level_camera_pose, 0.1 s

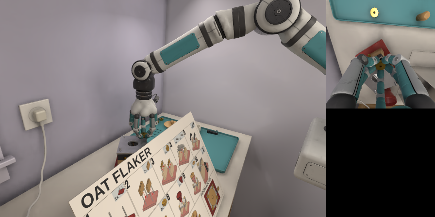R -63 353 639, 0 100 0, 16 0 -99, 21, tips 0 -18 147, 17 -6 146, 11 14 146, -11 15 147, -18 -6 147. Base. Camera 1259, 1 36 93, 100 -4 0
R484588410500600500516500401021t500500500i500500500m500500500r500500500l500500500 B500500500

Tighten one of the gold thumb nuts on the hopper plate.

R484588410500600500470500405006t500508495i490504495m492491494r506489493l511504493
